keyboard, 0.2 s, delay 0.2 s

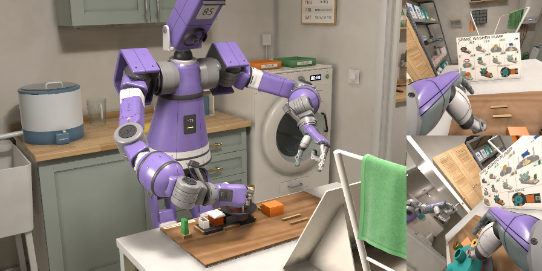R 102 533 1431, 33 34 88, 94 0 -35, 19, tips 15 23 125, 16 71 125, 7 44 74, -10 41 66. L 329 500 1569, -33 88 -33, -71 0 71, 45, tips 15 -6 125, 15 -88 126, 6 -44 74, -10 -40 66. Base. Camera 665, -1 24 97, 100 3 0

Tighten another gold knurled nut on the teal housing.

R> d1 f2 x1 L> x1
